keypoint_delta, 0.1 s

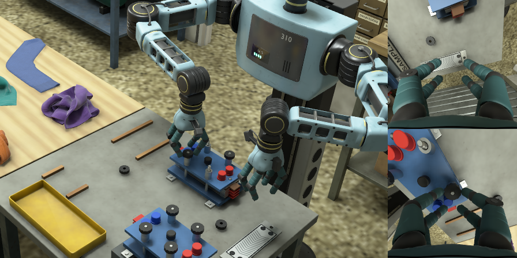R 70 1015 1327, 0 100 0, -95 0 -30, 30, tips 19 -23 130, 19 24 130, -19 17 129, -19 -17 128. L 256 981 1138, 0 100 0, 87 0 50, 39, tips 18 28 131, 19 -28 131, -19 -27 131, -19 27 131. Base. Camera 1125, 5 58 81, 100 -9 0

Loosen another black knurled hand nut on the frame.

R512500499504499468496499534t499498501i500501501m500507502r500493502 L500500500496499497504499502t500500500i500500500m500501500r500500500 B500500500
